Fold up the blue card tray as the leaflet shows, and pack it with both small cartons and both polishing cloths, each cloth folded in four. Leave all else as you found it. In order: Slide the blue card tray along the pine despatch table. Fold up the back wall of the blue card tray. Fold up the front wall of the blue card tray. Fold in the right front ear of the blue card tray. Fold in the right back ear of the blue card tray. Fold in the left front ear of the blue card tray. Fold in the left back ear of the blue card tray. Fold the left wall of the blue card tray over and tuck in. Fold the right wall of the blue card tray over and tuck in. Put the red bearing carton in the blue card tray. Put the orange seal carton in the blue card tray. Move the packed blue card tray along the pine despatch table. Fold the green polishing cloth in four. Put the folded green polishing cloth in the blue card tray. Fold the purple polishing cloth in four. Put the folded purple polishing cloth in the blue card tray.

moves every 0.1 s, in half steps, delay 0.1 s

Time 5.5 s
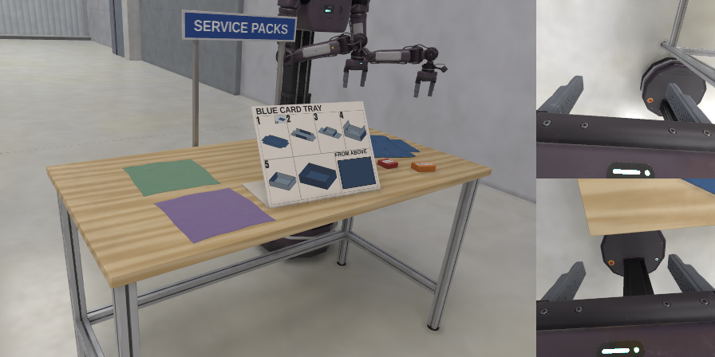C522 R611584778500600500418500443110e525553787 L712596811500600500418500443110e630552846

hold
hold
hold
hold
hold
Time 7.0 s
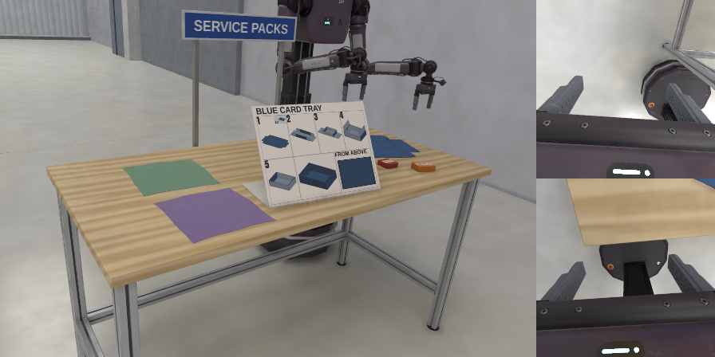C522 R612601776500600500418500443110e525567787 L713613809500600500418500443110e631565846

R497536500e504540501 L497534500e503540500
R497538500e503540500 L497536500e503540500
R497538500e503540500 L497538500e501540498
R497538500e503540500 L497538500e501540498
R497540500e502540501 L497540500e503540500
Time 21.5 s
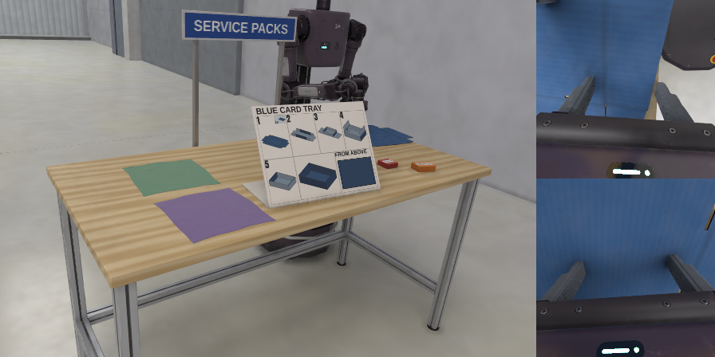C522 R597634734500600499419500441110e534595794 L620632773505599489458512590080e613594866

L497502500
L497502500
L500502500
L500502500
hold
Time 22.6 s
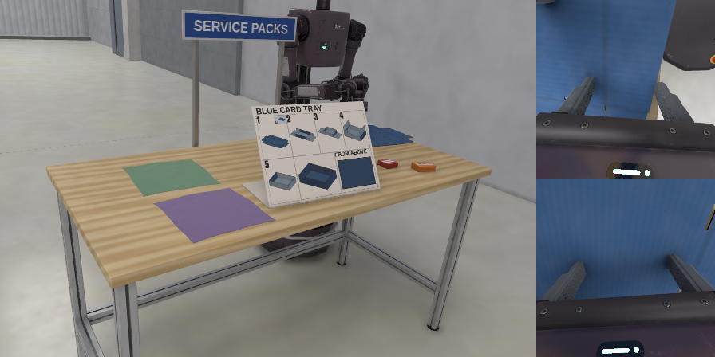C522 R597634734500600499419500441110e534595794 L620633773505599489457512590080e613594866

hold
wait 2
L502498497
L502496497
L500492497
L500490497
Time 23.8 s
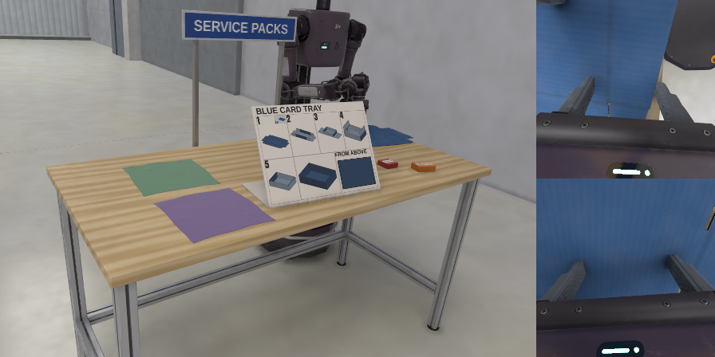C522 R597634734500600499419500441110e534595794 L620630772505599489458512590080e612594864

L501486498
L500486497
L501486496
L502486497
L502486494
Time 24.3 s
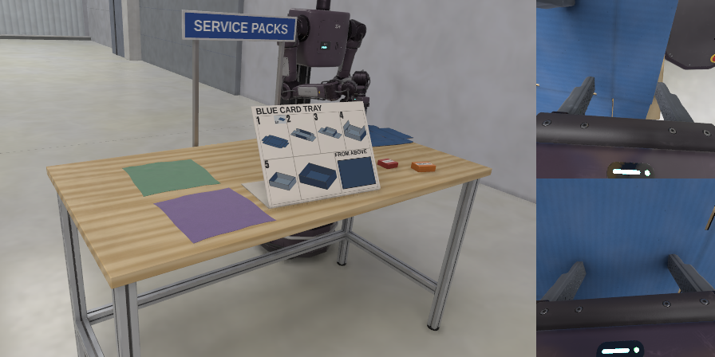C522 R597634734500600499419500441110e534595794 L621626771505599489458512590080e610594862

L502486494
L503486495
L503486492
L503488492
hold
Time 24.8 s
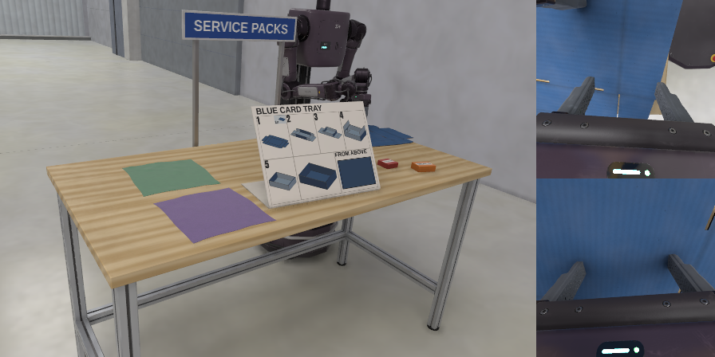C522 R597634734500600499419500441110e534595794 L622623769505599489458512590080e609595859

L500498500
hold
hold
R498510503 L494514505502502501510
L489530509506502502520
R498512503 L489536512506502502500
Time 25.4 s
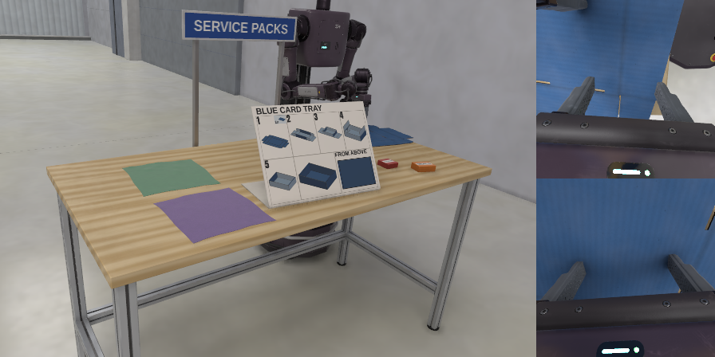C522 R597634734500600499419500441110e534595794 L621624769504599490458511590080e609595859

L490534510505500503500
R498514503 L494524505503500502500
R498516503 L498516499
L501512498
R496518502 L501512498
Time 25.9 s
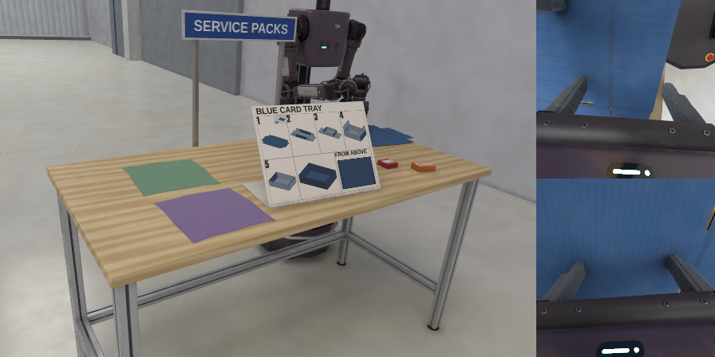C522 R597634734500600499419500441110e534595794 L620632770503600493459507591100e610595860

L501508498
R498520503 L498504499
L498504499
R498522503
L500502500
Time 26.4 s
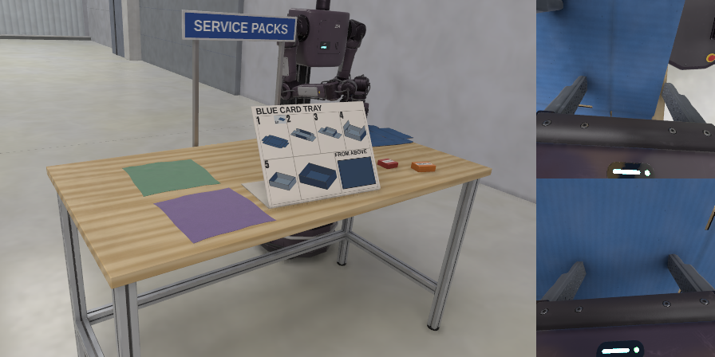C522 R597634734501600499419500441110e534595793 L620633770503600494459507591100e611595860

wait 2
L502500497
L503500495
L505500493
L503498492
L502496494
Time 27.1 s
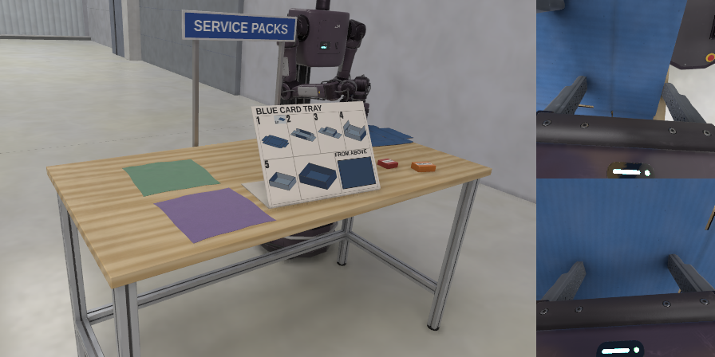C522 R597634734501600499419500441110e534595793 L620633770503600494459507591100e610595859

L502492494
L503488492
L503484492
L504480491
L504480491
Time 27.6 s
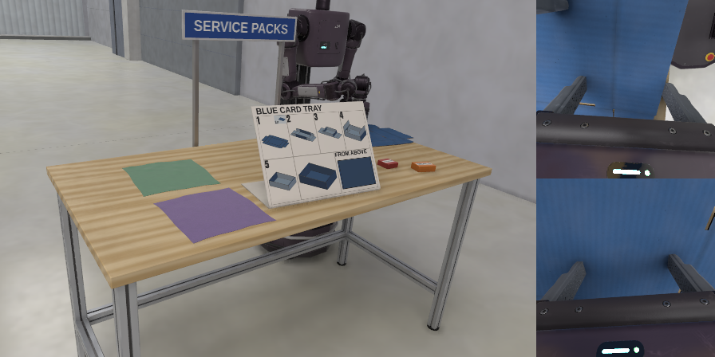C522 R597634734501600499419500441110e534595794 L621631769503600494459507591100e609595857

L500488497
hold
hold
L500500500
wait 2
L501500498
hold
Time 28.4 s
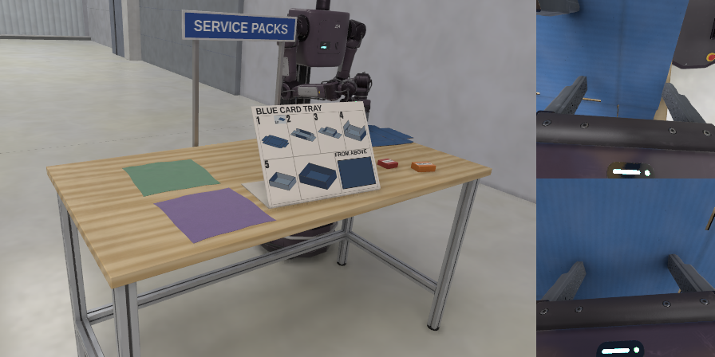C522 R597634734500600499419500441110e534595793 L621629768503600493459507591100e609595857

hold
L498500499
hold
hold
R496518502 L500496500
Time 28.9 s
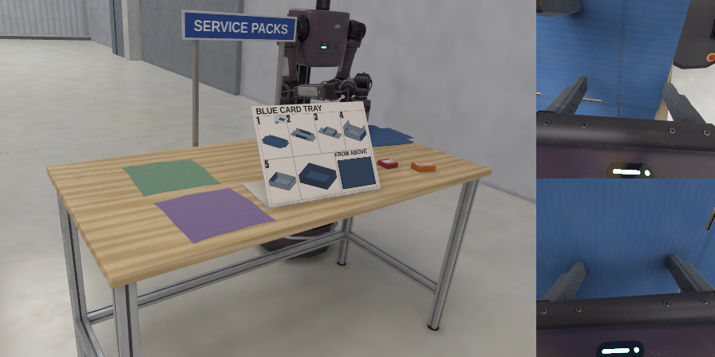C522 R597634734500600499419500441110e534595793 L621629768503600493459507591100e609595857

R496504502e492484497 L500482500e497484498
R496486502e492466497 L500466500e498466499
R498462503e497458498 L499454502e498456499
R498446503e504456501 L497448505e497458498
R499450502e506458499 L498454503e500458497
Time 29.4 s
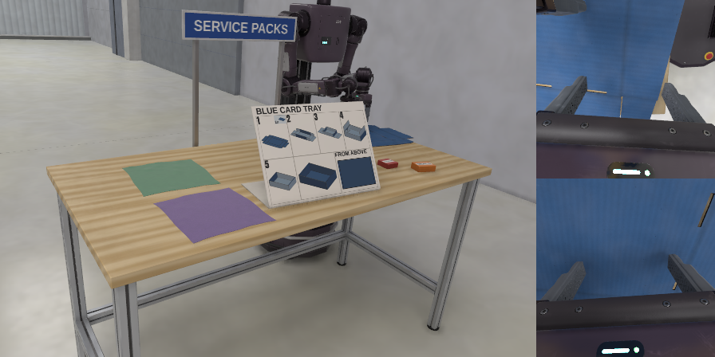C522 R597627734500600500419500441110e534587794 L621619767503600493459507591100e608587856

R502456501e502458497 L499458502e501460498
R500464500e499460494 L502464501e503460500
R500478500e495464494 L499478502e506464502
R499494502
L499500502
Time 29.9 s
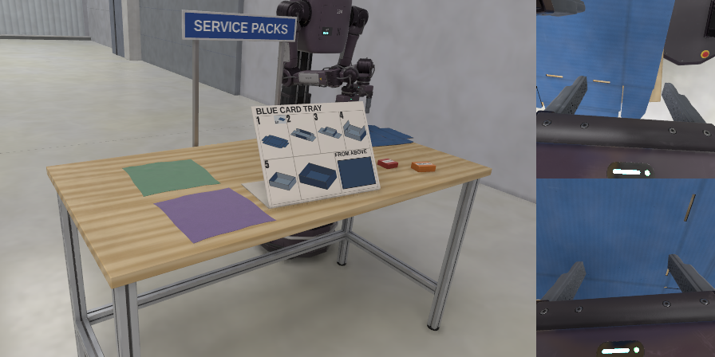C522 R597619734500600500419500441110e533578794 L621611767503600494459507591100e609578856

hold
hold
hold
R485502511488498496493 L505506486502500501494
R472504522477494491485 L509514470502500501488
R467506526475490490500 L510516465503500500500
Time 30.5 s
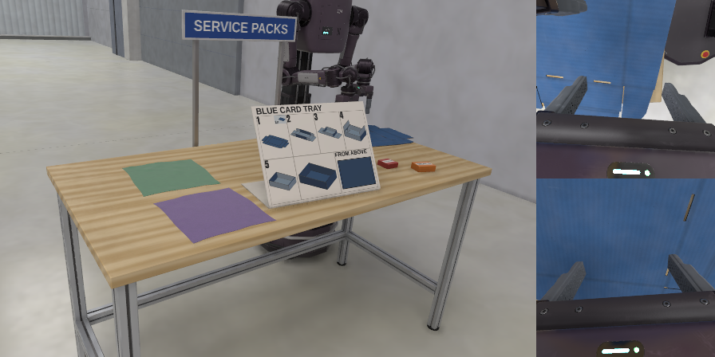C522 R596619735501600496420498440110e529578794 L622612766502600494459506591100e609578855

R470504525475490490477 L510516465504500501486
R473504525475492490500 L511516464
R475504524475492490493 L513514465502500501494
R481504523478492489500 L512512472502500501500
R484502523481492492500 L509510477502500501500
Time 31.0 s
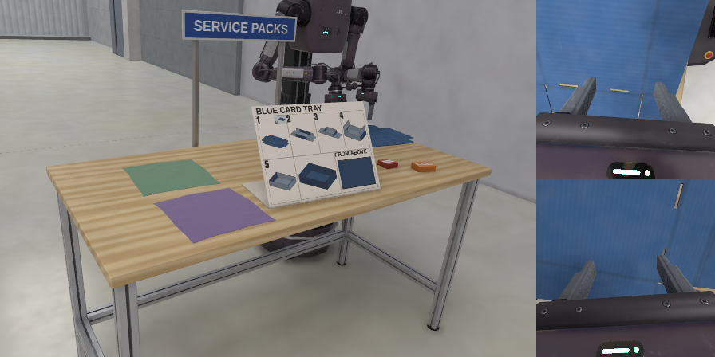C522 R587621742513595470425489435080e491568770 L625617755501600498458503591076e613577842

R482502519485492494500 L507510480502500501494
R480504515487488501500 L509512477502500501500
R485506514489478509495 L512514472502500501497
R491504516489472512500 L511518474
R492502514488470514500 L507524480500500500496
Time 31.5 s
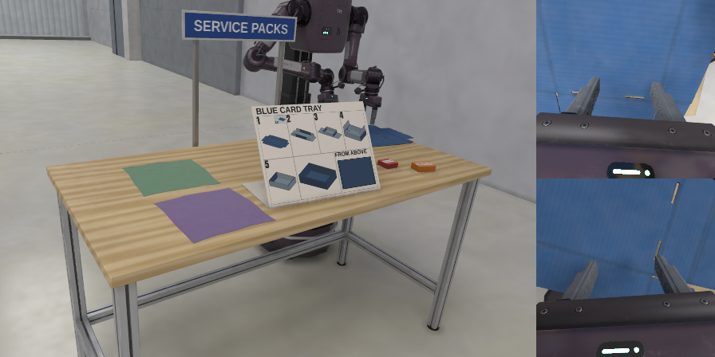C522 R583622746517590460433481428075e488554747 L627621748500600500459500591067e615576836

R492502514490468515500 L504526488
R491504516490468515496 L503526490500500500497
R491504516490470515500 L501526488
R492502514488470514500 L502526487
R491504516488470514500 L503520492
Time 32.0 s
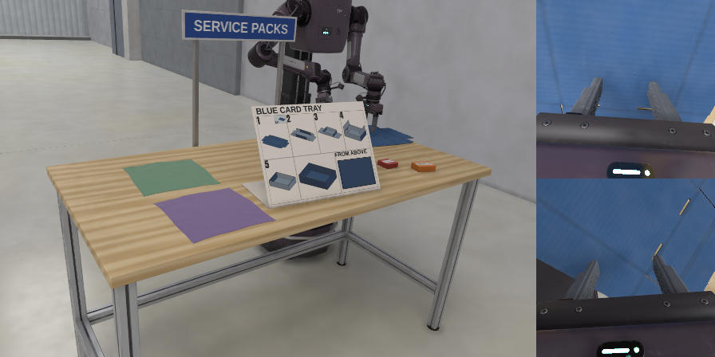C522 R580623749518588456461465415071e495548736 L628628743500600501459499591060e619575832

R492504514490472515495 L504512498
R491504516490472515500 L500508503
R493502517488470514500 L499506504
R502502501500500503500 L509500501 B500500500
hold
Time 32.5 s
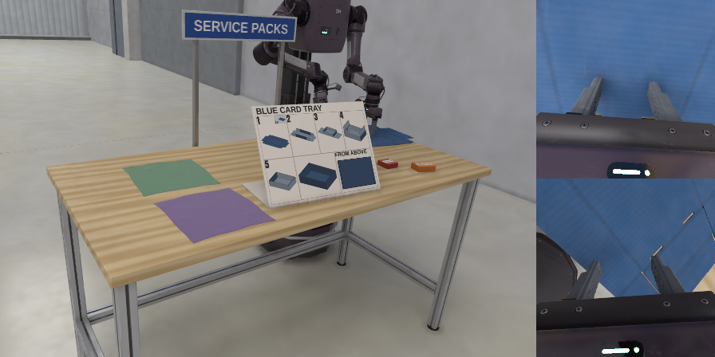C522 R578623752519586453481456412066e501545730 L628632742501600501459500591060e620575830

hold
R499498502498500499503
hold
R502498501500500500500
R504500505
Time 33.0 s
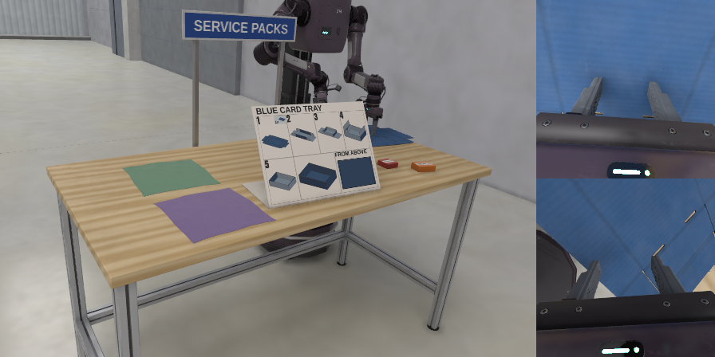C522 R578624752518586453482456412066e501545730 L629631742500600500459500591060e620575830

R506500512503498500497
R514500522506494499500
R522498531507490497500
R529498538510488497500
R536496545512486494505e498520520
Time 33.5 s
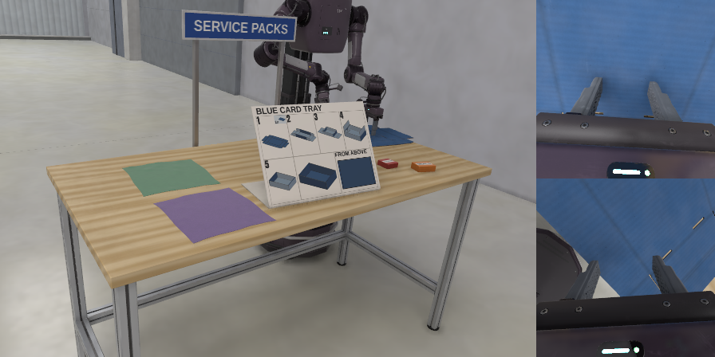C522 R581624756520588457486459410069e501547732 L629632741500600500459500591060e620575830

R542494555515484493500e495524524
R550488558514482490500e500528527
R556484559514480488500e501530530
R561478558513478485500e497534535
R567470558513478482500e498534540
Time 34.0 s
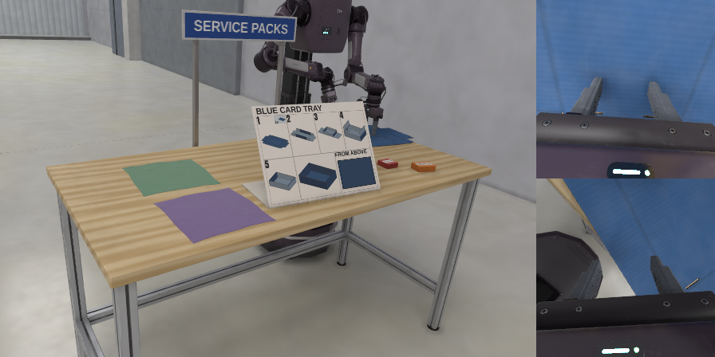C522 R594622770533591473498472404064e501554739 L629632741500600501459500591060e620575830

R567462550511480478500e496534547
R569456541507482476500e493534551
R565452529503484475500e492534556
R561450514498486472500e492532560
R553452501494490474500e488530565
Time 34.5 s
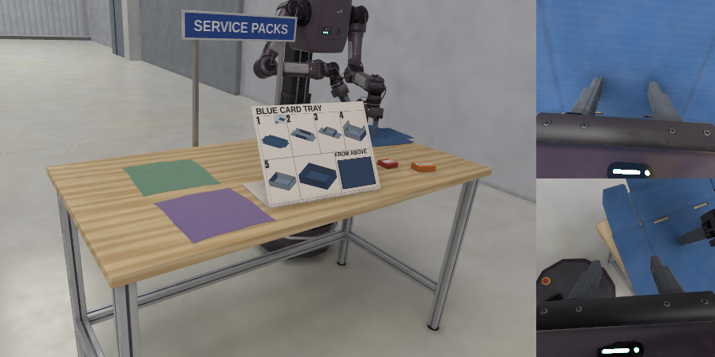C522 R612611782554584489512480403064e500564752 L629632741500600500459500591060e620575830

R540456489489494477500e488526572
R527464483487498481500e487522577
R512474476483500486500e486516578
R499484470479502492500e484510582
R486494465478504499500e484506584
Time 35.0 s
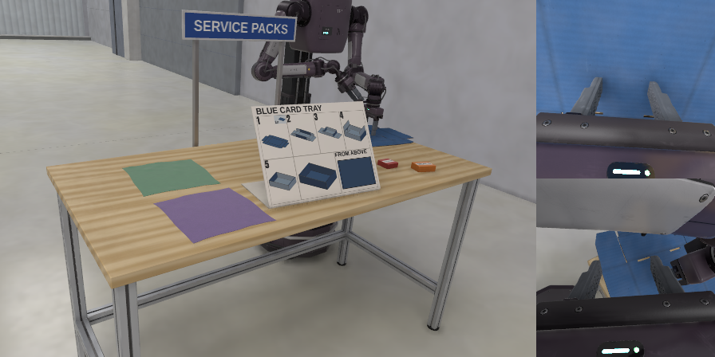C522 R622601778569570485512468406064e497571773 L629632742500600501459500591060e620575830

R472506463478504504500e485500583
R460514459476506510500e485496580
R446520459477508515500e488490580
R438526463479508519500e488486575
R430532467480508525500e491482572
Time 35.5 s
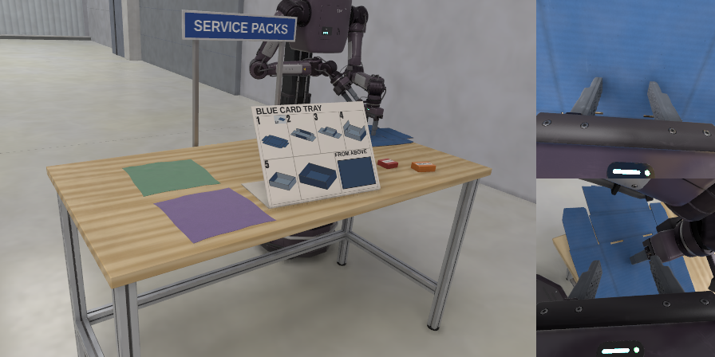C522 R613603767564570467511450414064e492570796 L629632742500600501459500591060e620575830

R424532473480508528500e494480567
R422532479485506528500e494478560
R423532484486504530500e496478554
R424528490489502529500e497480549
R430524495493502527500e498482540
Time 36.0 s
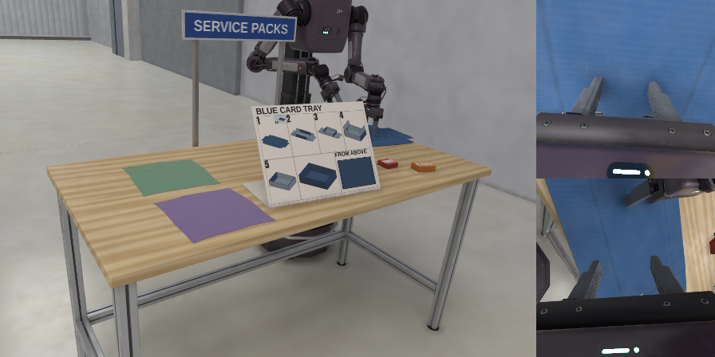C522 R592612759543577452521440423064e489564813 L629632742500600500459500591060e621575830

R438520498494502523500e500482534
R448516500495502521500e499486529
R460510501497500515500e502488521
R474506501497500510500
R486504502
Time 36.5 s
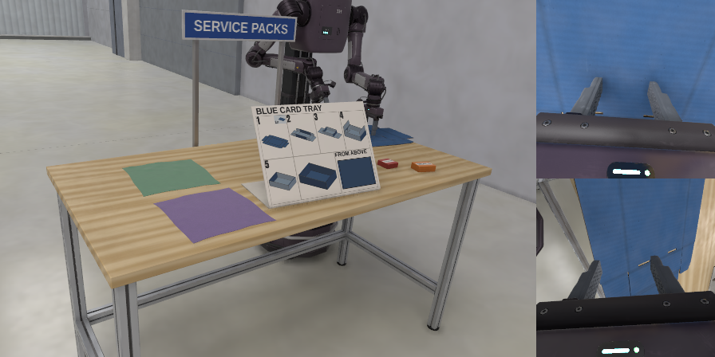C522 R576617759526581448533442425064e488559822 L629632742500600500459500591060e620575830

hold
hold
hold
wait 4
R502520501500500500496 L499502502
R503542500 L498506503
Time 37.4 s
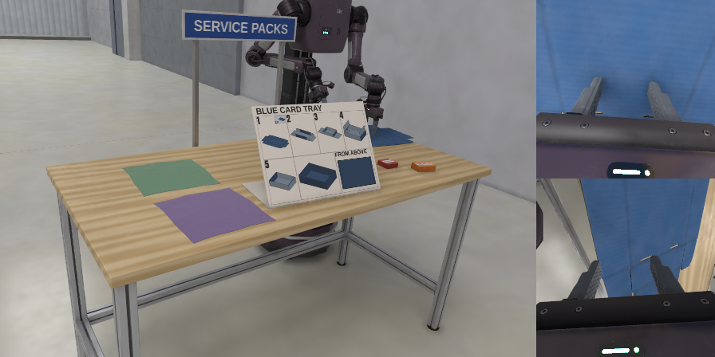C522 R575618759524582448534442426064e488559822 L629632742500600500459500591060e620575830

R502550497 L499508504
R501546498500500500506 L500508503
R500534497 L499506502
R501522498 L499506502
R501516498 L498510503
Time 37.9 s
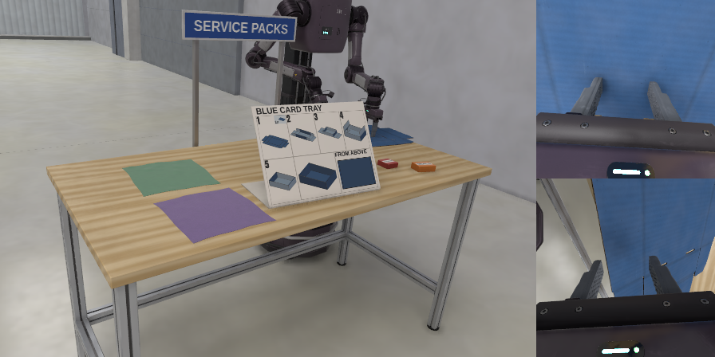C522 R575630758524582448534443425060e488561819 L629634742500600500459500591060e621575830

R502514497 L498512503
R503508495
R504502491
R505500489
R505498489
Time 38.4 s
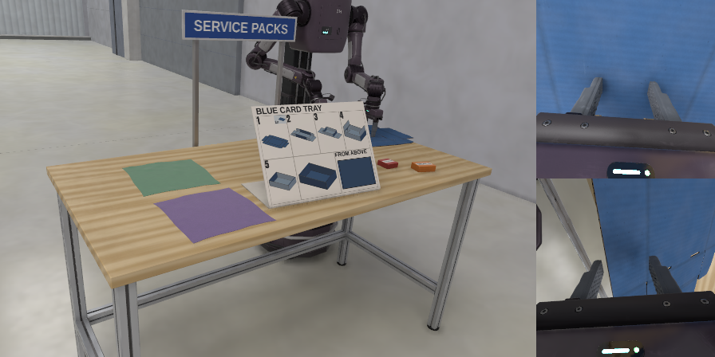C522 R576633756524582448534442426060e489562818 L629634742500600500459500591060e621575830

R503498492
hold
R501496498
R501492498
R500490500
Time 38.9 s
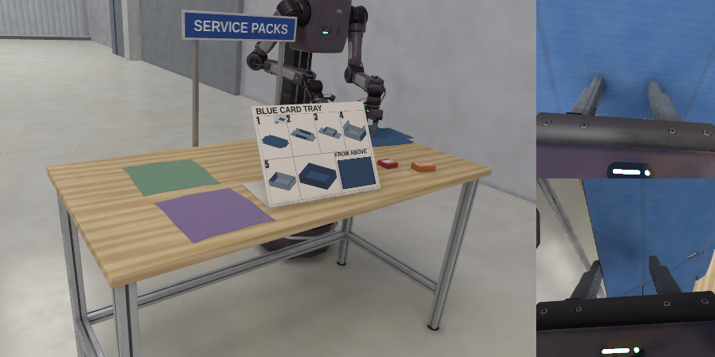C522 R577632754524582448534443425061e490563817 L629634742500600500459500591060e621575830

R500488500
R501486498
R501486498
R501484498
R502482497
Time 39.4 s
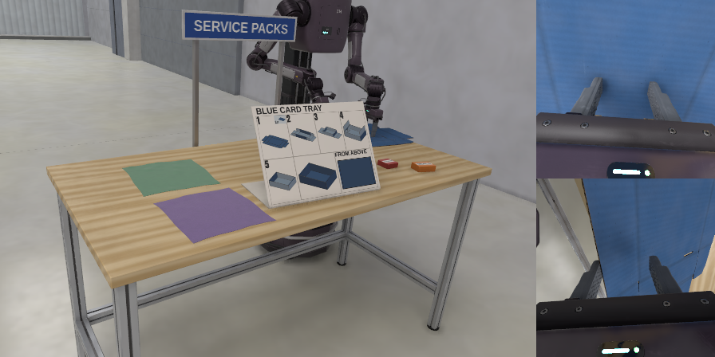C522 R577630754524582448534443425061e490563817 L629634742500600500458500591060e621575830

R503480495
R503480495
R506480495
R506478492 L498514506500502500500
R507478490
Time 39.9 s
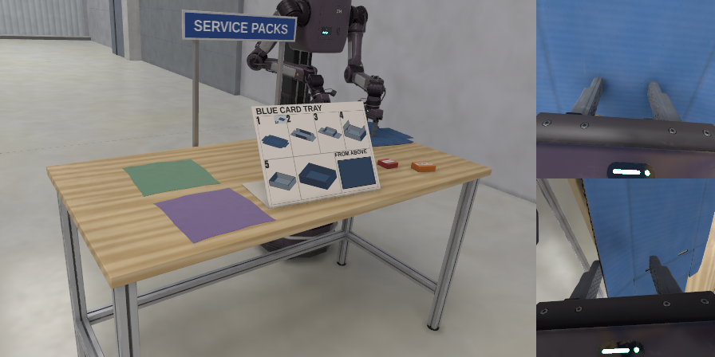C522 R577626753523582448534443425061e490563818 L629633741500600500458500591060e621575830

R507482490
R508482489
R508482489
R507488493
hold
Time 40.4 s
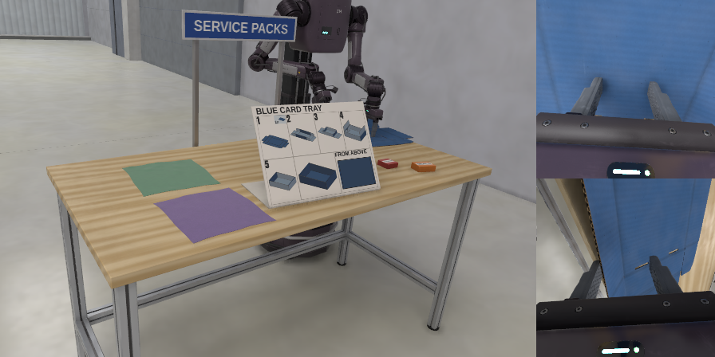C522 R578621751523582448534443425061e492564817 L629634741500600500458500591060e621575830

hold
R507488490
R508482481498498499500
R509482480
R508486481
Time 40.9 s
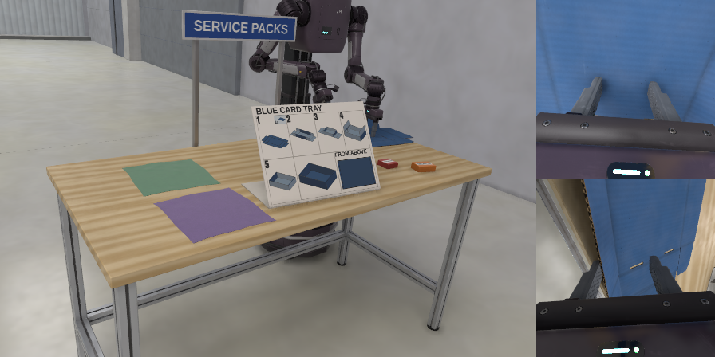C522 R579619748524582448535443426061e494565816 L629634741500600500458500591059e621575830

R509488484
R510490485
R512490484
R512490484
R512492484
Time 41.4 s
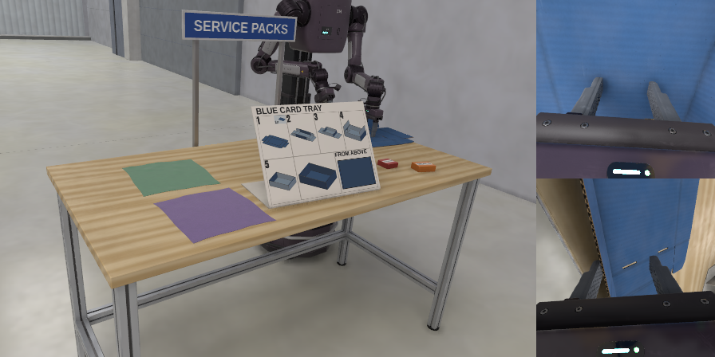C522 R580617744524582448535443426061e496567815 L629634741500600500458500591059e621575830

R512494484
hold
hold
hold
R507496493
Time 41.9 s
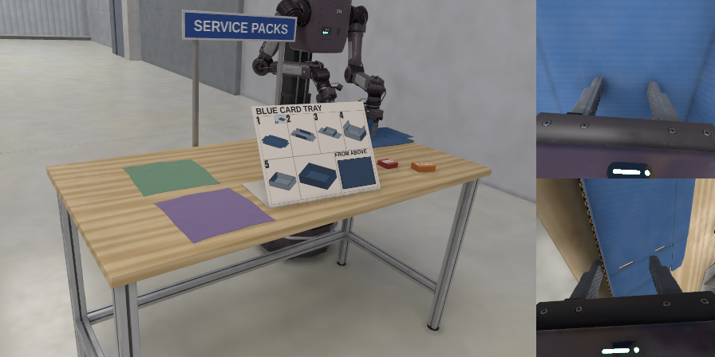C522 R582617741524582448535443426061e498568813 L629634741500600500458500591059e621575830

R510498485
R513500482
R513500482
R512502484
R510504485
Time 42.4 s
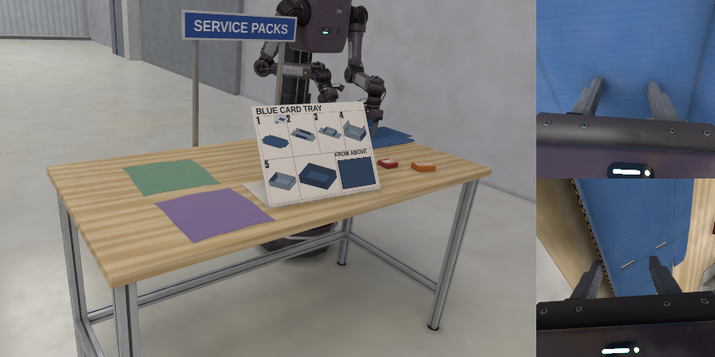C522 R584617738524582448535443426061e501570811 L629634741500600500458500591059e621575830

R507500490
hold
hold
L498516506
R504498498 L498518506
R507498500500490497500 L498522506
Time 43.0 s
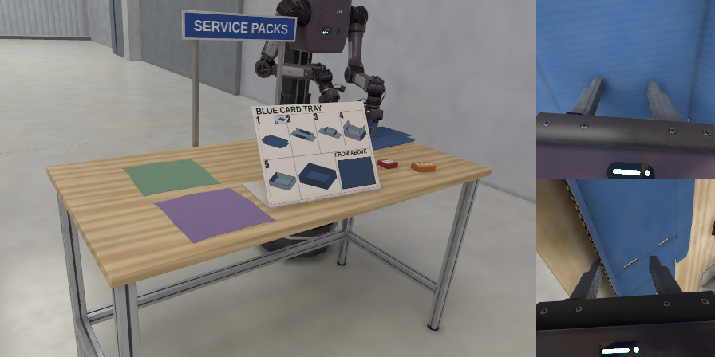C522 R584617736524582448535443426061e501571810 L629634741500600500458500591059e621575830

R512496501501478498500e474490499 L497524505
R512496501500474500500
R513494502498476499500
R514494500498486499500
R520492497
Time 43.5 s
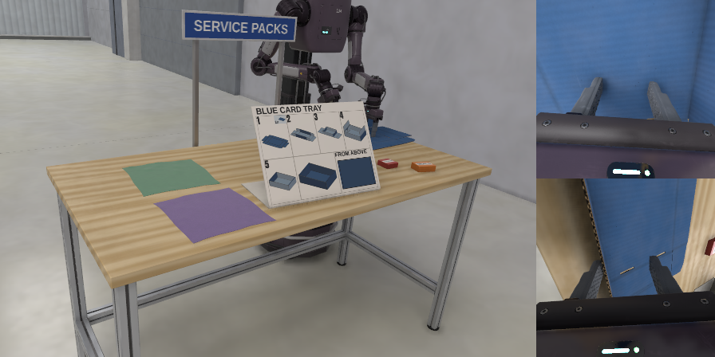C522 R586617737533582454549443434061e496569809 L629634741500600500458500591059e621575830

R525494493501498498500
R526496491503500500500
R526498491504500501500
R525498489503500502500
R524500487503500502500
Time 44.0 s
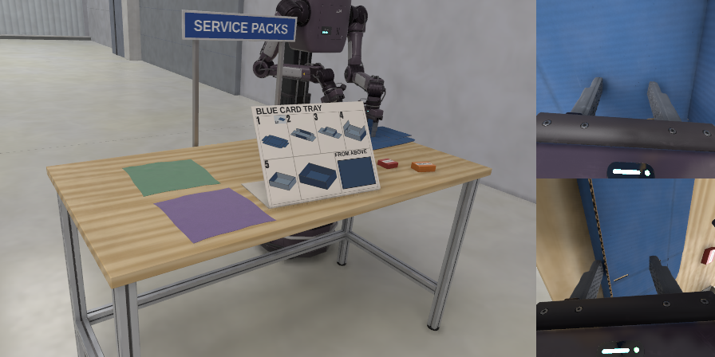C522 R591616735533584456550445433061e500572806 L629634741500600500458500591059e621575830

R520502485 L497526505
R516504484503500500500
R513506482504500501500
R512508484503500502500
R510508485503500502500
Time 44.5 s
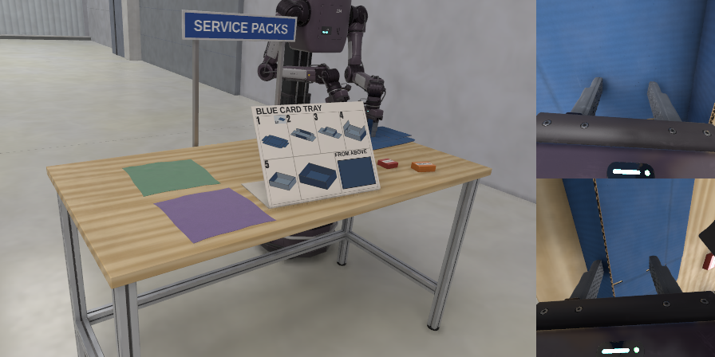C522 R595617732531586459551449431061e506574802 L629634741500600500458500591059e621575830

R508506489
R506506492
hold
hold
hold
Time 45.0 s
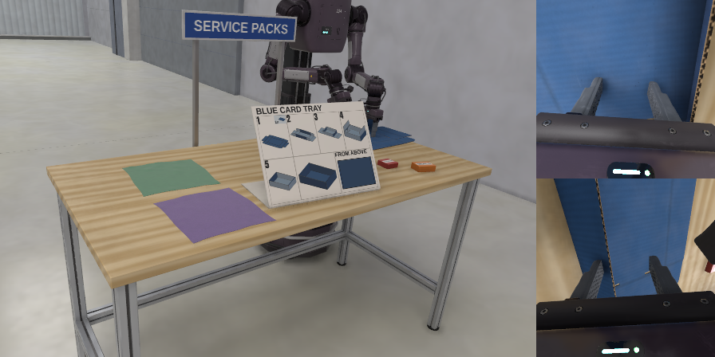C522 R597618730530587461552451430061e509575800 L629634741500600500458500591059e621575830

R497498505
R488494514e485496507
R484494518e481494509
R483496520e478492507
R483500520e476492510
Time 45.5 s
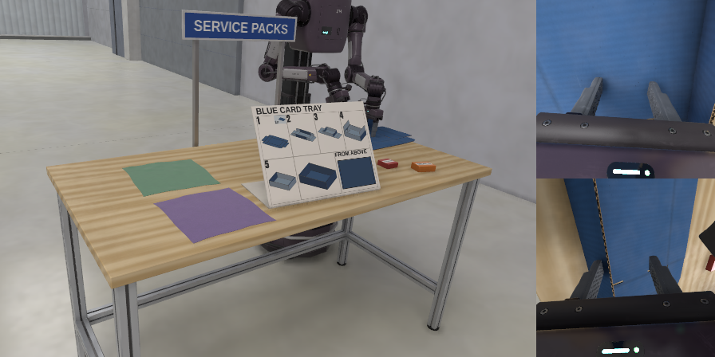C522 R594616734530587460552450430061e504574801 L629634741500600500458500591059e621575830

R483502520e479490512
R483506520e481490513
R488506516e485492511
R494504508e491496506
R499502502e498498503
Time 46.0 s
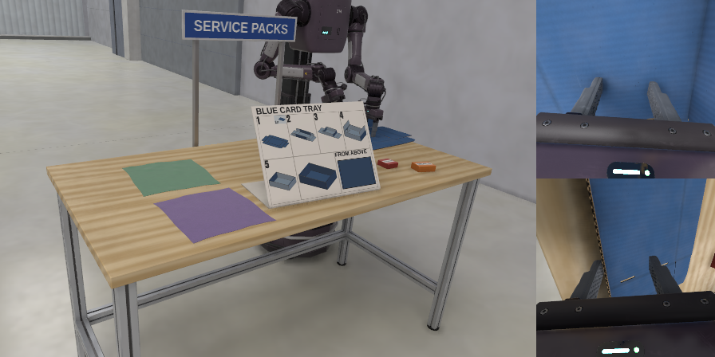C522 R590617739530587460552450431060e500572804 L629634741500600500458500591059e621575830

hold
hold
hold
hold
R501502496
hold
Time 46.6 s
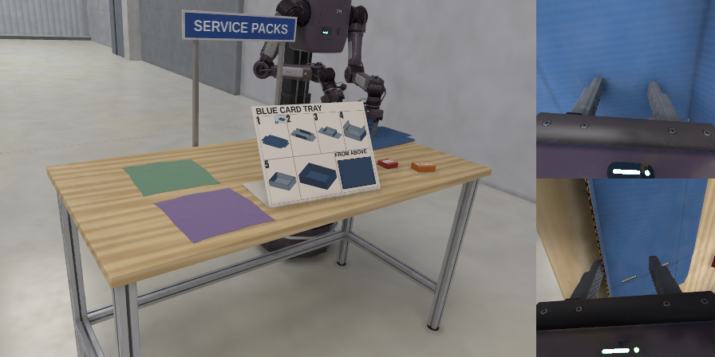C522 R590617739530587460552450430060e500572804 L629634741500600500458500591059e621575830

hold
hold
R497506505
R492510511
R489510512
R489512512
